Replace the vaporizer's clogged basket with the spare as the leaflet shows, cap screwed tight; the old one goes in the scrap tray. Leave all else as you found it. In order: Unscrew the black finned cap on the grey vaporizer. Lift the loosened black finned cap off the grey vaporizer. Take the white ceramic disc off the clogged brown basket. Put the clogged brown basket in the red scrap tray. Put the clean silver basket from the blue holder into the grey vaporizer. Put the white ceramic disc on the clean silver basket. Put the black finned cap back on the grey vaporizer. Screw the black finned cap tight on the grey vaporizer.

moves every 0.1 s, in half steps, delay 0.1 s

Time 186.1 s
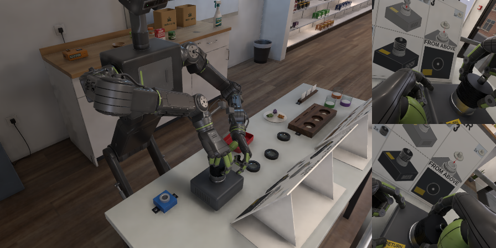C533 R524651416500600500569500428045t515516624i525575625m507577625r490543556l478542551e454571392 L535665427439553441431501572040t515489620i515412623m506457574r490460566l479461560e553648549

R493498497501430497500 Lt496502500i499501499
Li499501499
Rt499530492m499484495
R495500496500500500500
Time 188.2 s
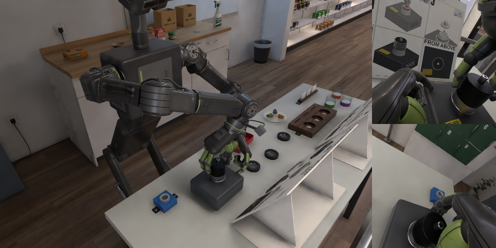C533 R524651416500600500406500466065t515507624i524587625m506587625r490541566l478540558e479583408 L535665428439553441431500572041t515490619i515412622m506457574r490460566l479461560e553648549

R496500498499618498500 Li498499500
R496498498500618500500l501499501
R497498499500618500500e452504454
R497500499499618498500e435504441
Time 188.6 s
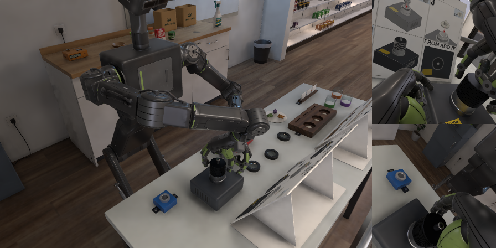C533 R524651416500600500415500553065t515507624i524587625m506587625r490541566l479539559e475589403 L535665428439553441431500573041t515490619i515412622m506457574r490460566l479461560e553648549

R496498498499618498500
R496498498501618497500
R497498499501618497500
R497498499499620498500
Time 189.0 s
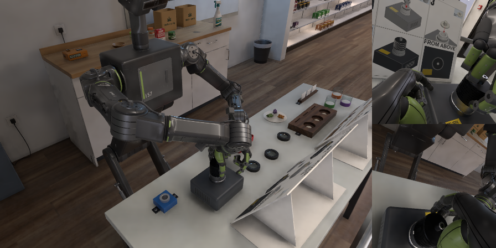C533 R524651416499600499487500599065t515507624i524587625m506587625r490541567l479539560e458589390 L535665427439553441431500573041t514490619i515412622m506457574r490460566l479461560e553648550

R498498501499610498500
R497496502501568497500
R497496502502524496500
hold
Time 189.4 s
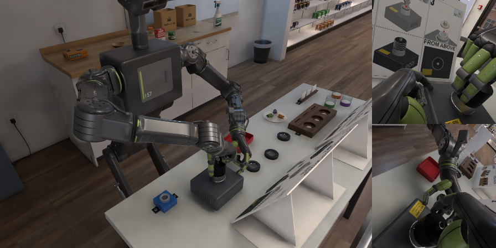C533 R523651416499600500559500581065t515507624i524587625m506587625r490541567l479539560e441582383 L535665428439553441431500572040t514490619i515412622m506457574r490460566l479461560e553648550

R500500500499500498500
hold
hold
R498498501500498500500t500506500i500494500m500494500
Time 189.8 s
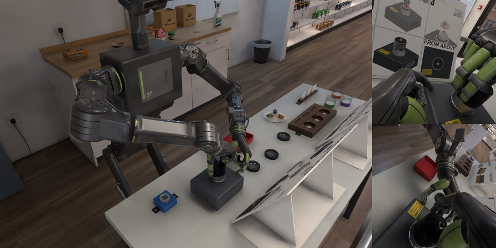C533 R524651416500600500560500580065t515507624i524587625m506587625r490541567l479539560e440582383 L535665427439553441431500573040t514490619i515412622m506457574r490460566l479461560e553648550

R498498501500488500500t500512500i500488500m500488500
R498500501498446501500t500511500i500488500m500488500
R497500499498404501500t500501500i500498500m500499500
R497500499500386500500t500513498i499495499m500494498r500500498l500501499
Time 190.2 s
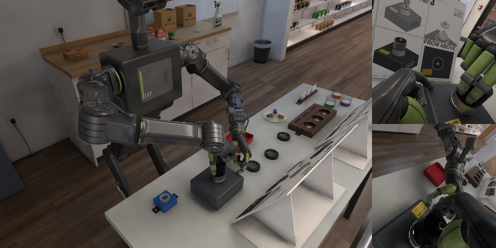C533 R524651416500600499525501597049t515514625i524578626m506579626r490541567l479539560e449587386 L535665427439553441431500572040t514489619i515412622m506457574r490460566l479461560e553648550

R497498499502382499500t502529493i498487497m500487495r500500497l500500497
R498498501500380500500t503539488i498481496m500481494
R498498501500380500500i498481496r500500497l501500497
R498496501500380500500t503540486i498478495m500478493r500500497e578494565 Li499498500
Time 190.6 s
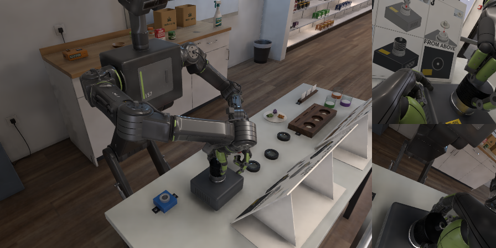C533 R524651416501600500449500586046t516517624i524577625m506578625r490540564l479539557e464590394 L535665427439553441431500573040t514490619i515412622m506457574r490460566l479461560e553648550

R497496502498380501500l501501498
R497498502498380501500t503539487r500500497l500500498e546474549
R496498500498380501500t502538488i497480496m499480494l500500498
R496496500497382499500t502536489i497482496m499482495r499500497l500500498
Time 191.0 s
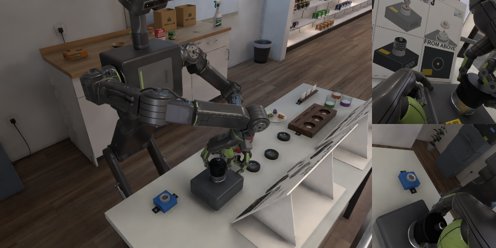C533 R524651416500600501400500503045t516516624i524577625m506577625r491540560l479539554e478586407 L535665428439553441431500573040t515489619i515412622m506457574r490460566l479461560e553649549

R497496499499382498500t501533491i498483497m499483496r499501497l500501498e500456507
R497498499500380500500t501531492i498485497m500485496
R497498499500380500500t500529492l500501499e479448492
R497498499500380500500t500528493i498486498m501486496r500501499l500501499
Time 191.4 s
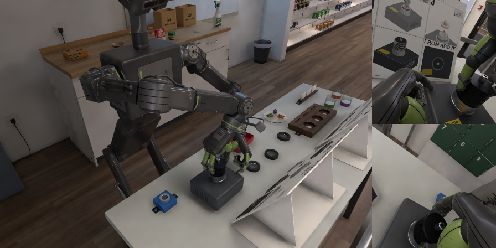C533 R524651416500600501427500432045t516516624i524577625m505577625r490541557l479540552e477579407 L535665427439553441431500572040t514489619i515412622m506457574r490460566l479461560e553648549

R497498499500380500500t499527494i499486498e453470465
R497498499500380500500t500528493r500501499l500501499
R497498499501382497500t500529493r500501499
R497500499502384499500
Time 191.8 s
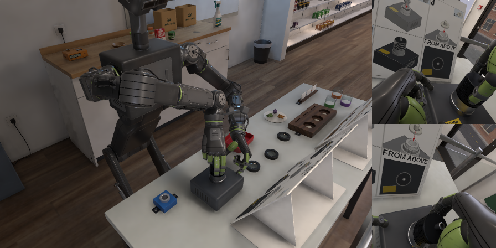C533 R524651416500600500520500402046t515516624i525576625m506577625r490542556l478542551e464570398 L535665428439553441431500573040t514489619i515412622m506457574r490460566l479461560e553648549

R497500499502382499500t501531492i498485497m500485496r500501499
R497500499502380499500e404492453
R496500500502388499500
R496498500502430499500
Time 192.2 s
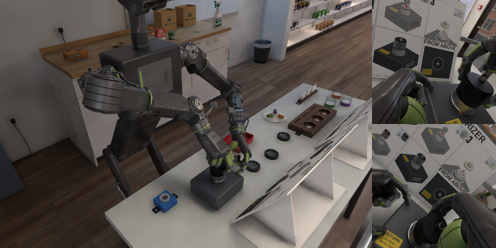C533 R524651416500600499583500444046t515516624i525576625m506577625r490543556l478542551e450568390 L535665427439553441431500572040t514489619i515412622m506457574r490460566l479461560e553648549

R497498499502476499500
R497500499
hold
Rt501523495i498489498m500488497
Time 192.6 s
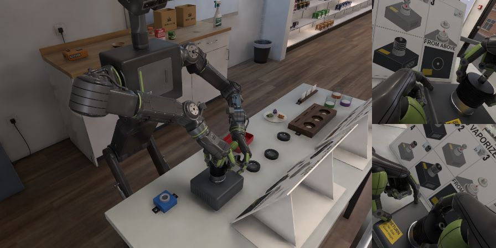C533 R524651416500600499593500462046t515516624i525576625m506577625r490543556l478542551e443568388 L535665427439553441431500573040t514489619i515412622m506457574r490460566l479461560e553648549

Rt500508499i499496499m500496499
R497500499500512500500t500499500i500501500m500501500
R497500499501554502500t500497500i500503500m500503500
R497500499501596502500t500495500i500505500m500505500e575500532
R500498500500616500500t500489500i499510500m500510500r500498504l500498504
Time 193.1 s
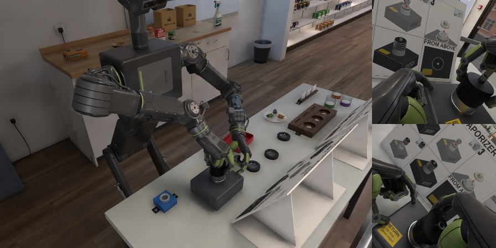C533 R524651416500600500585500447050t515514624i525579625m506579625r490543556l478542551e446569389 L535665427439553441431500572040t514489619i515412622m506457574r490460566l479461560e553648550

R500496500497620499500t500493500i499507500m500507500l500499503
R498498501498620501500t500497500i499503500m500503500r500498507l501498506
R498498501498618501500l501500503
R498498501498618501500r500500504l500500503e564528545
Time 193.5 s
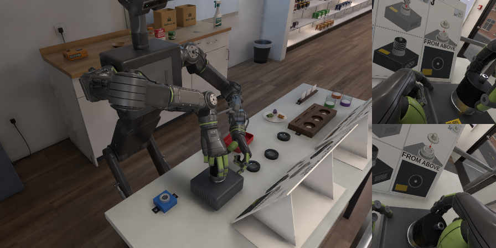C533 R524651416500600501512500401066t515506624i524587625m506588625r490541560l478540554e465571398 L535665427439553441431500573040t514489619i515412622m506457574r490460566l479461560e553648549

R499498503500620500500r500500502l500500502 Li498499500
R499498503500618500500r500500502
R497498499501618502500r500500502
R497498499500618500500l500500501
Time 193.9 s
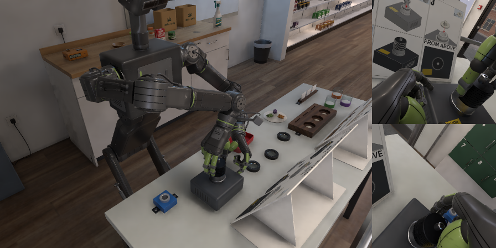C533 R524651416500600500422500437065t515506624i524587625m506587625r490540565l478540558e477581407 L535665427439553441431500573040t514489619i515412622m506457574r490460566l479461560e553649549

R497500499500616500500
R497500499500616500500e501518497
R497498499500618500500l501499501
R499498498499618498500e472504468
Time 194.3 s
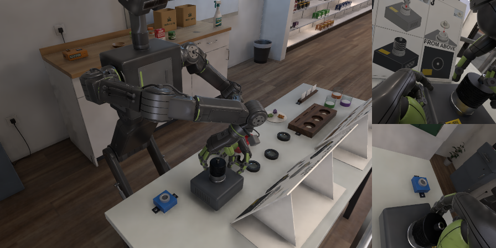C533 R524651416500600500401500510065t515506624i524587625m506587625r490540566l478540559e478586407 L535665427439553441431500573040t514489619i515412622m506457574r490460566l479461560e553648549

R496500498500618500500
R496498498500618500500e434508440
R496498500500618500500
R497498499499620498500
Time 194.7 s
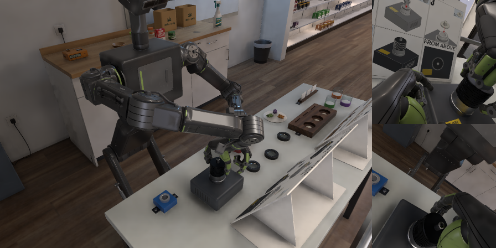C533 R524651416500600500446500584065t515506624i524587625m506587625r490540566l479539560e469587397 L535665427439553441431500573040t514489619i515412622m506457574r490460566l479461560e553648549

R497498499499618498500
R497498499499618498500
R497498502501610497500
R497496502501568497500
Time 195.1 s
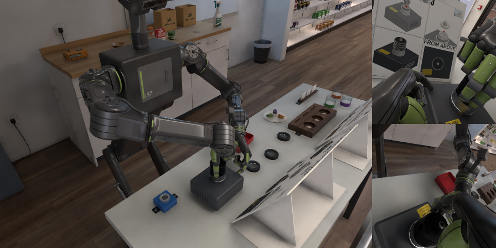C533 R524651416499600499533501595065t515506624i524587625m506587625r490540566l479539560e448583386 L535665427439553441431500573040t514489619i515412622m506457574r490460566l479461560e553648550

R497496502501524497500
Li499500500
hold
hold
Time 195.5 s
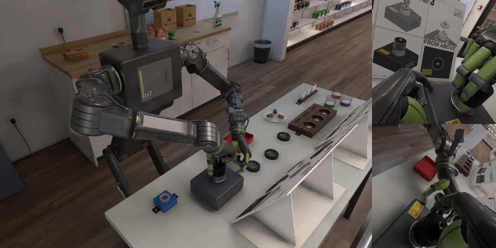C533 R524651416499600501560500580065t515507624i524587625m506587625r490540566l479539560e441579384 L535665427439553441431500573040t514489619i515412622m506457574r490460566l479461560e553648550

hold
R498498501499498498500t500512500i500488500m500488500
R498498501499488498500
R498500501500448500500t500511500i500488500m500488500
R498500501500404500500t501504500i500497500m500497499
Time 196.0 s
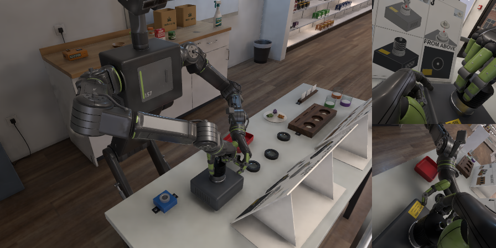C533 R524651416501600500556500583050t515514625i524579626m506579626r490540566l479539560e442579384 L535665427439553441431500573040t514489619i515412622m506457574r490460566l479461560e553648550

R499500498500386500500t502520496i499490498m500490497r500500498l500500498
R497500499500380500500t503536490i498483496m499484494r500500497
R498500501498378501500t503539487i498479495m499481493l501500497e601510563
R498498501498380501500t502541487i498477495m500478493r500500497
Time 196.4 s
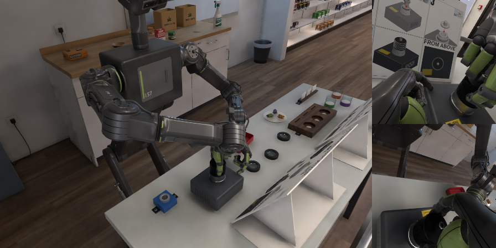C533 R524651416501600500481500598046t516516624i524578625m506577625r490540564l479539558e459587391 L535665427439553441431500573040t514490619i515412622m506457574r490460566l479461560e553648549

R498498501498380501500r500500497l501501497
R496498500498380501500t502540487r500500497
R497498499498380501500t502538488i497479495m500481494r500500497l500500498
R497498499498380501500t501534490i497482496m499483495r500500497l500500498
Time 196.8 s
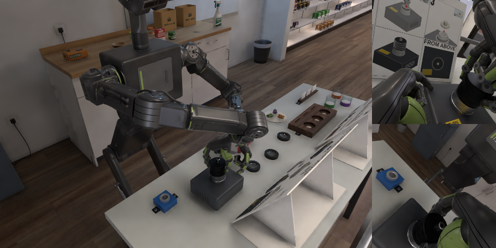C533 R524651416501600500411501546045t516516625i525576625m506576625r490540561l479540555e475587404 L535665427438553441431500573040t514489619i515412622m506457574r490460566l479461560e553648549

R497498499500380500500t501531492i497483497m499484496l500500498
R497498499500382500500t500529492i498485497m500486496r500501498l500501498e496476500
R497498499498380501500t500528493
R497500499499380498500t500527493m501487496r499501499l500501499
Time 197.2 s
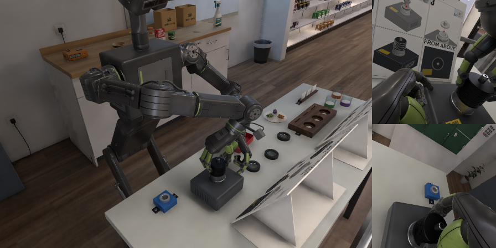C533 R524651416500600501409500460046t516516625i524577625m506576625r490540558l479540552e478582407 L535665427438553441431500573040t514489619i515412622m506457574r490460566l479461560e553648549

R497498499499380498500t500528493r499501499l500501499
R497498499500382500500t501530493m500486496
R497500499500382500500t502532492i497484497m500485496r500501499l500501499
R497500499502382499500
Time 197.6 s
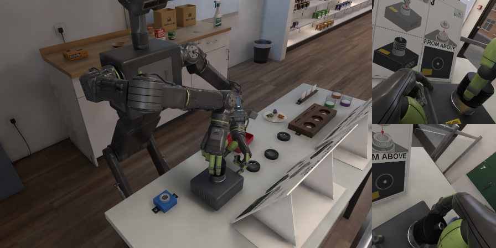C533 R524651416500600500476500403046t515515624i525576625m507576625r490542557l478541551e471575402 L535665427439553441431500573040t514489619i515412622m506457574r490460566l479461560e553648549

R497500499502382499500
R496500500502382499500
R496500500502382499500e405494454
R496500500502390499500t502533492i498483497r500501499
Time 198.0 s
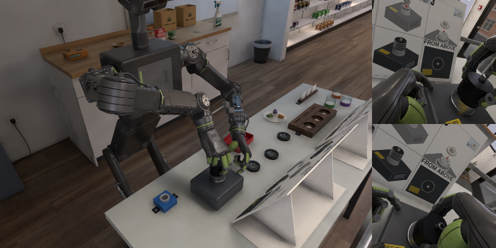C533 R524650416500600500561500420046t515515624i524577625m507576625r490542556l478542551e454571391 L535665427439553441431500573040t514489619i515412622m506457574r490460566l479461560e553648549

R496500500502432499500
R496500500502476499500
Rt502531492
hold
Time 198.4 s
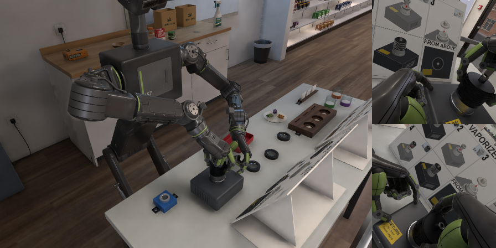C533 R524650416501600500593499462046t515516624i524577625m507577625r490543556l478542551e442570386 L535665427439553441431500572040t514489619i515412622m506457574r490460566l479461560e553648550

Rt501524495i498487498m499488497
Rt500508499i499496499m500496499
R497500499501512502500t500499500i500501500m500501500
R497502499501554502500t500497500i500503500m501503500
